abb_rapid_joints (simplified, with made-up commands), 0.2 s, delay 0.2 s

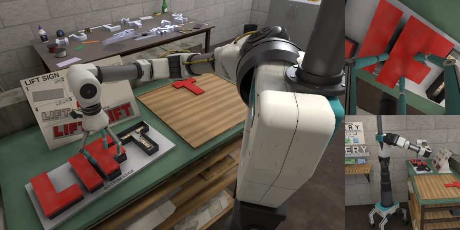R joints 58 39 -59 97 -114 102 -9, 507 -139 930, 0 -1 -100, -53 -84 1, 63, tips 0 -43 199, 31 17 199, -31 17 199. Torso joints 434. Base. Camera 98 352 1549, 23 -76 -60, -96 -27 -3
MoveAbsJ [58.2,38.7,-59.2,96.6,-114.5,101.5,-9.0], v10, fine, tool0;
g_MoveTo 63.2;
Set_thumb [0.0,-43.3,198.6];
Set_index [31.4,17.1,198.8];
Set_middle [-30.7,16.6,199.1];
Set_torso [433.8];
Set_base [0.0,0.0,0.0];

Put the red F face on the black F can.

MoveAbsJ [58.5,37.3,-60.8,96.3,-116.5,102.4,-7.8], v40, fine, tool0;
g_MoveTo 48.2;
Set_thumb [0.0,-20.4,194.6];
Set_index [16.3,-1.7,193.8];
Set_middle [-16.6,-1.2,194.6];
Set_base [0.0,0.2,0.0];
